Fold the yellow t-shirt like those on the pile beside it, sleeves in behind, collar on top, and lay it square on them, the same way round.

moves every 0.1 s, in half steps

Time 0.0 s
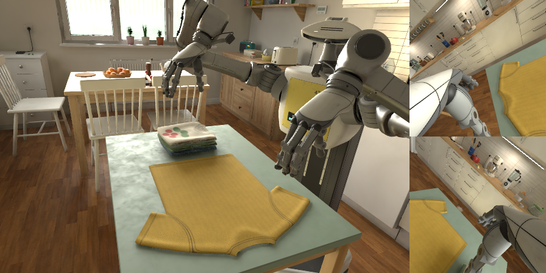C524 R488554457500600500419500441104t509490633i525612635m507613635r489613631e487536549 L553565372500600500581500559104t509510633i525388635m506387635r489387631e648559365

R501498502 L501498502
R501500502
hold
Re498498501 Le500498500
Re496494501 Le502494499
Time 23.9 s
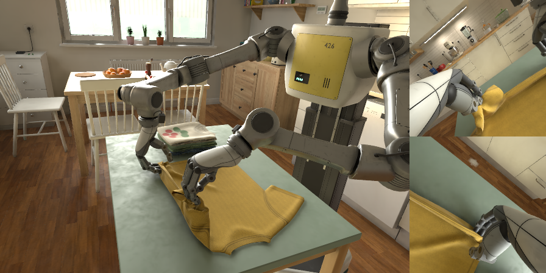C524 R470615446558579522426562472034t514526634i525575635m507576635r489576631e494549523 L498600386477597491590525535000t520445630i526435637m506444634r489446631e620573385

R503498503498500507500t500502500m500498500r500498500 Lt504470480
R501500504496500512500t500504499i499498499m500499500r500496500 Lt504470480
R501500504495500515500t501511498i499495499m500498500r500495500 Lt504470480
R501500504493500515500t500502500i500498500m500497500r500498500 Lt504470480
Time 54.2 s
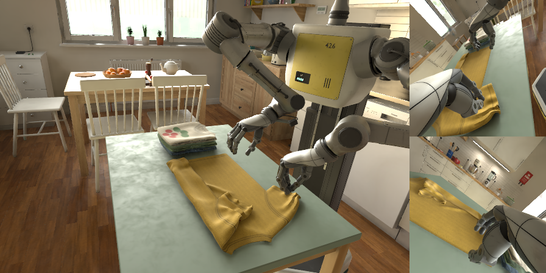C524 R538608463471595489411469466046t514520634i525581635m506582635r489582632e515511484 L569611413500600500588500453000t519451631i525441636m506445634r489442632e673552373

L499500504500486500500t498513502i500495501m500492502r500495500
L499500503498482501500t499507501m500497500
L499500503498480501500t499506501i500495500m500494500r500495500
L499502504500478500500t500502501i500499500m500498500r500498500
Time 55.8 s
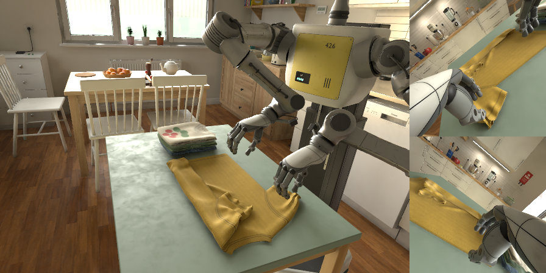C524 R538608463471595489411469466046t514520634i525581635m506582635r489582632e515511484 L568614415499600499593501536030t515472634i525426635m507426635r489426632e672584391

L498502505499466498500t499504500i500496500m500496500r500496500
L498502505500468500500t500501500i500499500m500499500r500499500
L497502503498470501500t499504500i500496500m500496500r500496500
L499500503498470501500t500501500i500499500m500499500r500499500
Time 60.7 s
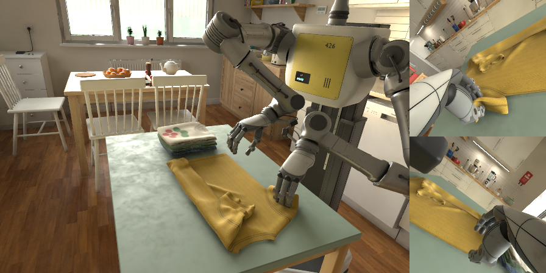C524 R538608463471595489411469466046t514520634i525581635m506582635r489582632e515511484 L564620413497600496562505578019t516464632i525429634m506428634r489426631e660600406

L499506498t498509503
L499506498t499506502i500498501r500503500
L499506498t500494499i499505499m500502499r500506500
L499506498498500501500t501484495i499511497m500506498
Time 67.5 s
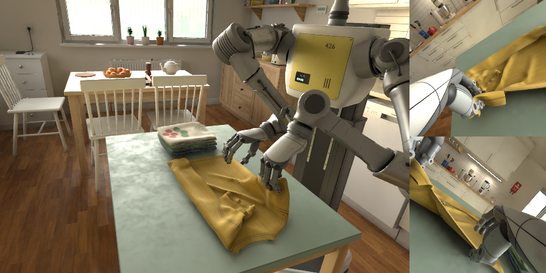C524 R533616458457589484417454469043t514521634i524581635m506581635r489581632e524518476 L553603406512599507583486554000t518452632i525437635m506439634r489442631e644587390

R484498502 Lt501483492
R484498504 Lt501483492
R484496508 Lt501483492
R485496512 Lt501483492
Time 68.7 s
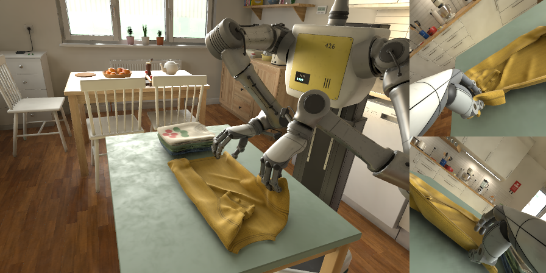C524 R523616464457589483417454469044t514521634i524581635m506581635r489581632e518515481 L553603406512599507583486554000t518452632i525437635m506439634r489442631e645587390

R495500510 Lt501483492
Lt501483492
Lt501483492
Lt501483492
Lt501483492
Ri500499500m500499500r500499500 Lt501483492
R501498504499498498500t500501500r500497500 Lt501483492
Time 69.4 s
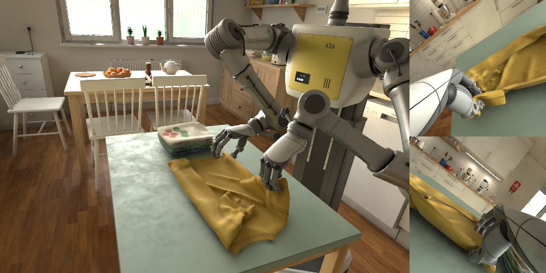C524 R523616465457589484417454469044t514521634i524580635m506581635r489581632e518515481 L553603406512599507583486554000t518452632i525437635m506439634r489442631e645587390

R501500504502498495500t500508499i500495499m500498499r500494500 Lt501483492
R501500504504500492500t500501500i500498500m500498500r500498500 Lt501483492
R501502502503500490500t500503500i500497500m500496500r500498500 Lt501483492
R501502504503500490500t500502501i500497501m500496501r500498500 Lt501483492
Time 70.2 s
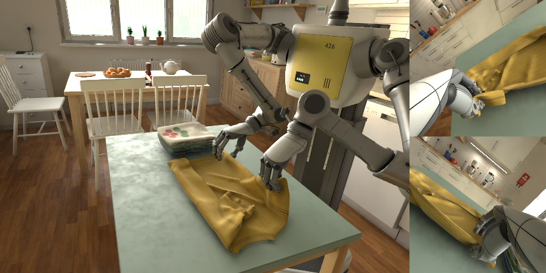C524 R524617466468594487412465466028t515530633i524573635m506575635r489573632e514511485 L553603406512599507583486554000t518452632i525437635m506439634r489442631e645587390

R501502504505500490500i500497500m500496500r500497500 Lt501483492
R501500504503498490500t500503501i500495500m500495500r500496500 Lt501483492
R501500504503500490500m500495500r500496500 Lt501483492
R501500504503500490500t501504500i500496500m500496500r500496500 Lt501483492
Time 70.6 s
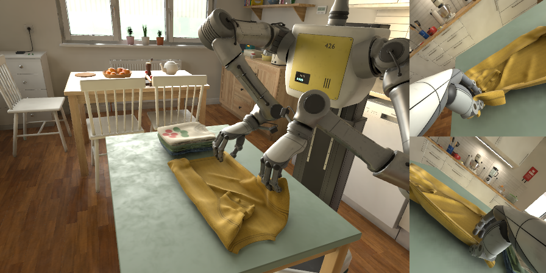C524 R525618466475596490410473465022t515531635i524568635m506570635r489569632e511508488 L553603406512599507583486554000t518452632i525437635m506439634r489442631e645587390

R503500503503500490500t501505500i500496500m500495500r500497500 Lt501483492
R503500503505500490500t501505500i500496500m500495500r500496500 Lt501483492
R503500503505500490500t501504500i500496500m500495500 Lt501483492
R501500504502500493500t501505500i500496500m500496500r500496500 Lt501483492
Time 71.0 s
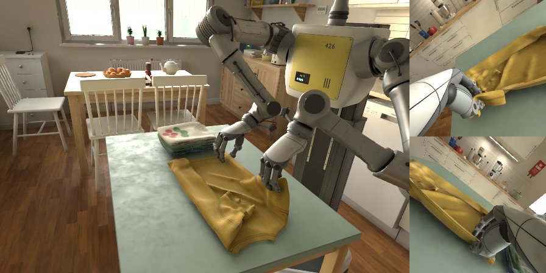C524 R525618466482598493409480465011t516536634i524563635m506564635r489564632e509506491 L553603406512599507583486554000t518452632i525437635m506439634r489442631e645587390

R501498504501500496500t501506498i500497499m500499499r500494500 Lt501483492
R504500505t500501500i501500500m501500500r500497500 Lt501483492
R506500504t500501500i500497500m500497500r500497500 Lt501483492
Rt500501501r500496500 Lt501483492
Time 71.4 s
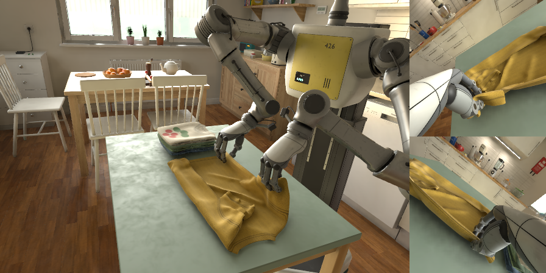C524 R526618467484598494408482464006t517540634i525561635m507562635r489560632e508506491 L553603406512599507583486554000t518452632i525437635m506439634r489442631e645587390

Rt501504500i500495500m500495500r500494500 Lt501483492
Rt501504500i500495500m500495500r500494500 Lt501483492
Rt501504500i500495500m500495500r500495499 Lt501483492
Rt501505500i500494499m500495500 Lt501483492
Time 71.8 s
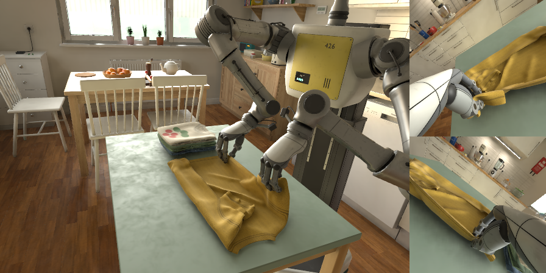C524 R526618467484598494408482464000t517541635i525557636m507557636r489553632e509506491 L553603406512599507583486554000t518452632i525437635m506439634r489442631e645587390

Rt501506500m500494500 Lt501483492
Rt501506499i499496499m500498499 Lt501483492
Rt502516495i497490497m499494497 Lt501483492
Rt503526490i496485494m499491495 Lt501483492
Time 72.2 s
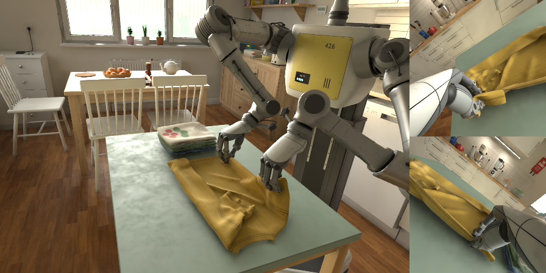C524 R526618467484598494408482464000t517542636i526555636m506555636r489552631e509506491 L553603406512599507583486554000t518452632i525437635m506439634r489442631e645587390

Rt504531486i495482492m499489494 Lt501483492
Rt504531487m499490495 Lt501483492
Rt504530487 Lt501483492
Rt504530487 Lt501483492
Rt504530487 Lt501483492
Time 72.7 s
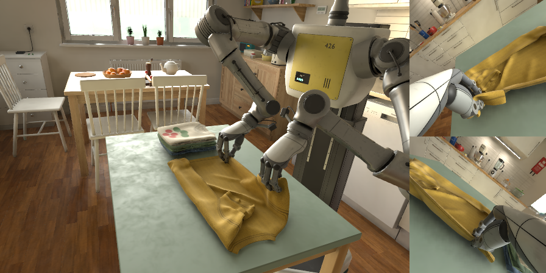C524 R526618467484598494408482464000t517543635i526554636m505554636r489552631e509506491 L553603406512599507583486554000t518452632i525437635m506439634r489442631e645587390

R501496504t504530487 Lt501483492
R501494504499500498500t504529487 L499498503501500497500t501483492
R501490502501500496500t504529487 L499498503501502497500t501483492
R501488502502500493500t504529487 L498498501501504497500t501483492
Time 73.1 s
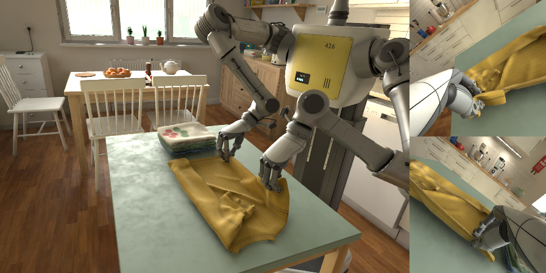C524 R526617467486599494408484464000t517543635i526554636m505554636r489552631e508505492 L553603406513599508584485553000t518452632i525437635m506439634r489442631e644586390

R501484502504498492500t504529487 L498498501501504497500t501483492
R501480502503498490500t504529487 L496496501501504497500t501483492
R498478501505500490500t504529487 L494496502501506497500t501483492
R496476501504500488500t504529487 L494496502502506495500t501483492
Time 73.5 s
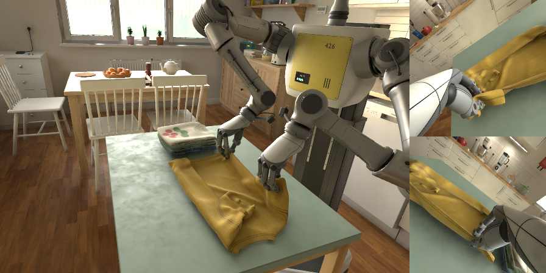C524 R526613467492600497407492464000t517544635i526554636m505554636r489552631e506499496 L552603406516598509585482549000t518452632i525437635m506439634r489442631e643585390

R496478501504498488500t504529487 L496496499502506495500t501483492
R494478500504498488500t504529487 L494496500503506497500t501483492
R490480497506498487500t504529487 L493498498503508497500t501483492
R490480495506498487500t504529487 L493498498502508495500t501483492
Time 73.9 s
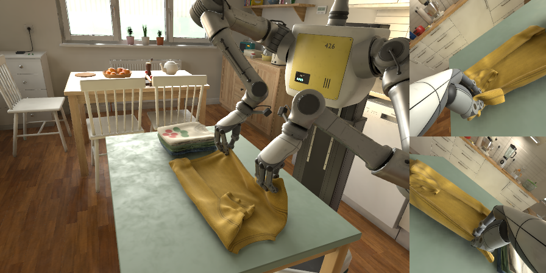C524 R525610467500600500407500462000t517544635i526555636m505554636r489551631e503492502 L551603406519598510587479545000t518452632i525437635m506439634r489442631e641584388

R487482494506498487500t504529487 L490496497502510495500t501483492
R485486495505498485500t504529487 L490496497502512495500t501483492
R482488496505498485500t503529487 L489498498502512495500t501483493
R481490494505498485500t503529487 L489500498502512493500t501483493
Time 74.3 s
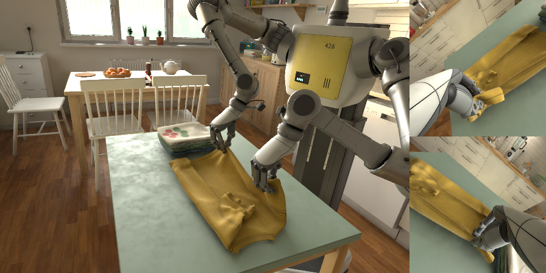C524 R522607465511599506409513461000t517544635i526555636m505554636r489551631e501487509 L549603404524596510589474537000t518452632i525437635m506439634r489442631e638582387

R480492492505498485500t503529487 L486500497504512492500t501483492i498514495
R480494492505498483500t503529487 L486502497504514492500t501483492m500506498
R478496493505498483500t503529487e488496526 L485502495502514493500t501483492
R478500493505498485500t503529487 L485504495501512491500t501483492r500501500
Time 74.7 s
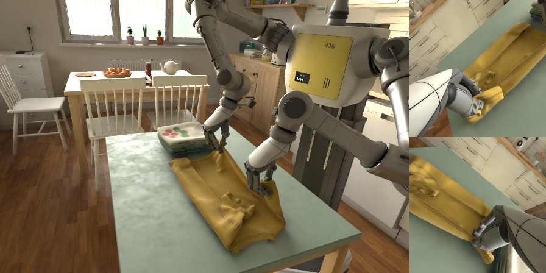C524 R519606463521597510411523461000t517544635i526555636m505554636r489551631e498485515 L546604403530595509590468528000t518452632i525437635m506439634r489442631e634579386

R478502493505498485500t503529487 L483504495502512489500t501483492
R478504493505498485500t503529487 L483506495502512489500t501482492i497515494
R478504493505498485500t503529487 L481508494502512489500t501482492
R480506492505498485500t503529487 L481508494502512489500t501482492i497515495
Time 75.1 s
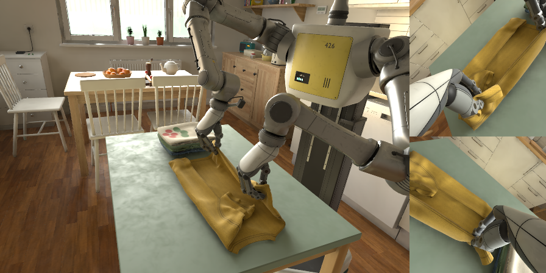C524 R514607461532593515415536461000t517544635i526555636m505554636r489551631e495488519 L542606401540591508589459519000t518452632i525437635m506439635r489443631e628576385

R483510493505500485500t503529487 L483508495502512489500t501482492
R483512493506500487500t503529487 L485510495502510489500t501482492
R485512495504498488500t503528487 L485512495501510491500t502481491i498515494m500506497r500501500
R485514495504498488500t503528487 L486512497501510491500t502481491
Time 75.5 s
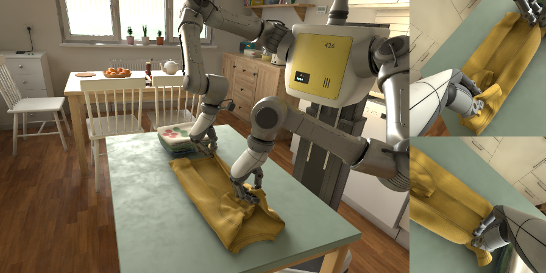C524 R511610459541589519419545462000t517544635i526555636m505555636r489551631e492494522 L539608400548588506587452511000t518453632i525437636m506440634r489443631e622573385

R488514496504500488500t503528487 L486512497501510491500t502481491
R490516497504500488500t503528488e492532503 L489514498501508491500t502481491
R490516497503498490500t503528488e494534500 L490514497499508492500t502481491
R492516496503498490500t503528488e492536503 L493512498499508492500t502481491
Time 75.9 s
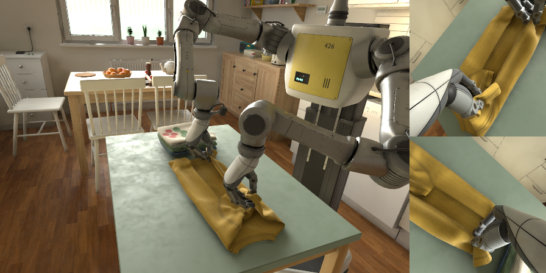C524 R508613458548585523424553463000t517544635i526555636m505554636r489551631e491500523 L537611399554584503584446505000t518453632i525437636m506440634r489444631e617572386

R493514498503500490500t503528488 L493510498499508492500t502481491
R495512498504500492500t503528488 L493508498500506494500t502481491
R497508499502500495500t503528488 L496506499501504496500t502481491
R500504500501500497500t503528488 L498504501501502496500t502481491
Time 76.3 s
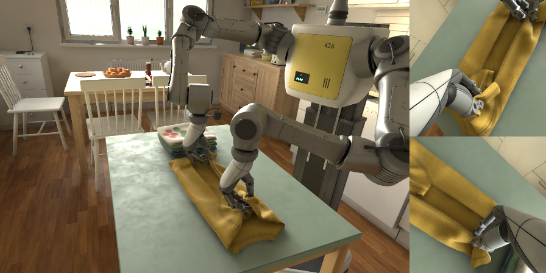C524 R507615458552581525427558465000t517544635i526555636m505555636r489551631e489505523 L535613398558581501581442502000t518453632i525437636m506440634r489444631e613571387

R501502502t503528488 L501502502499502498500t502481491
R501500502t503528488 Lt502481491
R501498502500498500500t503528488 Lt502481491
Rt503528488 Lt502481491
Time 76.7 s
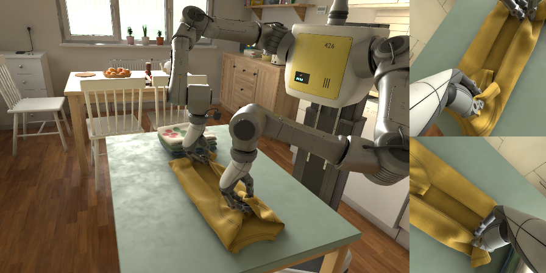C524 R507616458552581526427558464000t517545635i526556636m505555636r489551631e489506523 L535614398559581501581441502000t518453632i525437636m506440634r489444631e612570387

Rt503528488 Lt502481491
Rt503528488 Lt502481491
Rt503528488 Lt502481491
Rt503528488 Lt502481491
Rt503528488 L503498501t502481491
Rt503528488 Lt502481491
Rt503528488 Lt502481491
Rt503528488 L502498499t502481491
Rt503528488 Lt502481491
Rt503528488 Lt502481491
Rt503528488 Lt502481491
Rt503527488i495482492 Lt501482492
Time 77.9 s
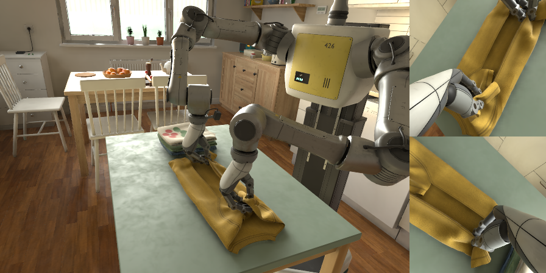C524 R507616458552581525427558464000t517545635i526556636m505555636r489551631e489506523 L535614398559581501581441502000t518453632i525437636m506440634r489444631e613570387

R503500501499500503500t502518492i497489495m501495496r500503501 L501496504501500502500t500489496i498511496m500504499r500498500
R503500501496500508500t501507497i499495498m501499498r500504500 L501496504500500506500t499502500i499503499m500499500r500494500
R502498499494500513500t500497499i501503499m501505499r500508500 L499498503500500513500t498509502i500499500m500497501r500493500
R502496499493500515500t500499500i499500499m500502500r500504500 L499498503500500517500t498510502
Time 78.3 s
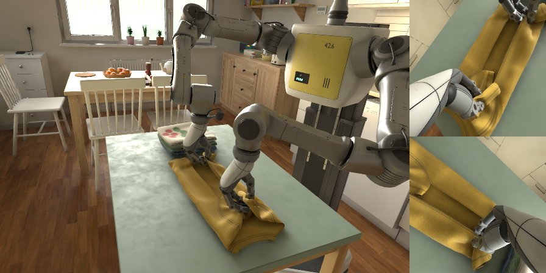C524 R507616457547585523424552462000t517543634i526558636m507557635r489557631e490504522 L535614398554584501584446501004t517458633i524438635m506438635r489438631e614571387

R501496497490500519500t499496500i499503499m500505500r500505500 L499498504500500519500t498511502i501497500m501495501r500495500
R500498500490502520500i499502499m500503500 L498498505499500522500t499505501i500498500m501498500r500498500
R499498498491500522500t499494500i499506499m500505500r500506500 L497498503499500522500t499504500i500496500m500496500r500495500
R499498498491500522500t500498500i500502500m500501500r500502500 L497498503499500522500t500500499i500499500m500499500r500498500
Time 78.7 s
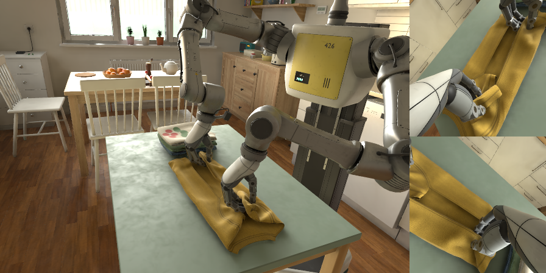C524 R506616457536592517418540460005t517540634i524561635m507561635r489561631e493498518 L534614399542591500591458502014t516465635i525435635m507435635r489434631e621574386

R499498498490500520500t499497500i500504501m500504500r500504500 L499498504501500521500t500503500i500496500m500496500r500496500
R500498500490500520500e520482467 L499496504500500523500t500501500i500499500m500499500r500499500
R501496502491500522500t499495500i500505500m500506500r500506500 L499494503500500523500t499504500i500496500m500496500r500496500
R501494502492500524500t500499500i500501500m500501500r500502500 L501494502500500523500t500501500i500499500m500498500r500499500
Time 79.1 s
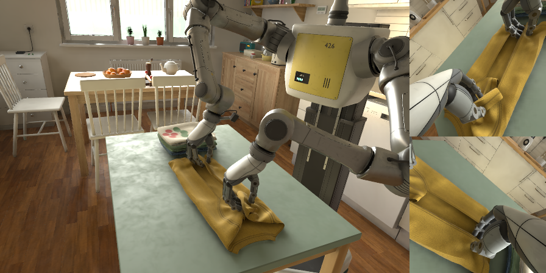C524 R505616456520598509412522457015t516535634i525566635m507566635r489567631e497493512 L532613399525597500597475502021t516468634i525431635m507431636r489430631e628578387

R501494502489500523500t499496500i500504500m500503500r500504500 L501494502501500525500t499504500i500495500m500495500r500495500
R501496502489500523500t500499500i500502500m500501500r500501500 L501496504499500526500t500501500i500499500m500499500r500499500
R501496502491500522500t499495500i500505500m500505500r500505500 L499498504499500526500t499504500i500496500m500496500r500496500
R501496502492500520500t500499500i500501500m500501500r500501500 L499496503500500523500t500501500i500499500m500499500r500499500
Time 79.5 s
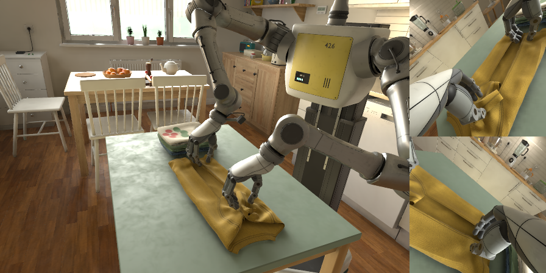C524 R504615455504600502410504456021t515532634i525569635m507569635r489570631e499492508 L531613399506600500600494502027t515471634i525428635m507427636r489427631e637583388

R501496504492500518500t499496500i500504500m500504500r500504500 L498496501501500521500t499505500i500496500m500496500r500496500
R499496504493500515500t499494500i500506500m500506500r500506500 L496498501500500517500t499506500i500494500m500494500r500494500
R499498504494502513500t499491500i500509500m500509500r500509500 L494498502499500515500m500495500
R500500506493502511500 L494498502499500515500r500497500
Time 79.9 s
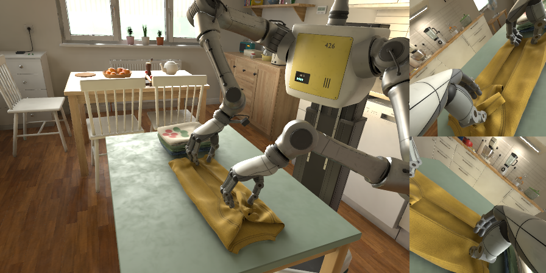C524 R504615456494600497410493457036t514525634i525577635m507577635r489577631e500494505 L530612399494600500600506502039t514476634i525422635m507422636r489421631e642586391

R500500506495500510500 L494498502500500513500
R500498506495500510500 L492498503500500511500
R501498508495500510500e506506487 L491500503500500511500
R501500508496500508500 L488500502500500511500
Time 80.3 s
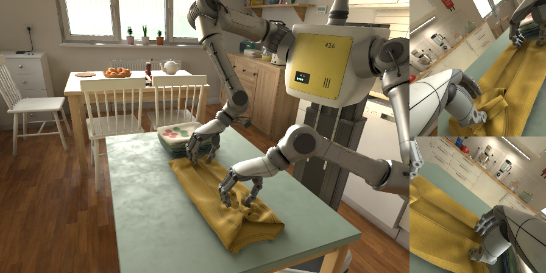C524 R503615456487599493411485457040t514523634i525579635m507579635r489580631e501496504 L528613399486599500599514502039t514477634i525421635m507422636r489421631e644589393

R501500508496500508500 L486500503500500511500
R500500511496500508500 L486500503499500509500
R498500513498500505500 L486500503500500506500
R498500513499500504500 L484500502499500504500
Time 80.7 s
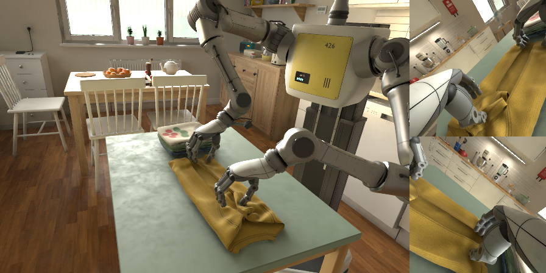C524 R503615458483598491412481457040t514523634i525579635m507579635r489580631e501497503 L525613399481598500598519501039t514477634i525421635m507422636r489421631e644591395

R498500513499500503500 L481498500
R499500515499500503500 L482500502499500503500
R497500516499500503500 L482500502
R497500516499500503500 L480498503499500504500
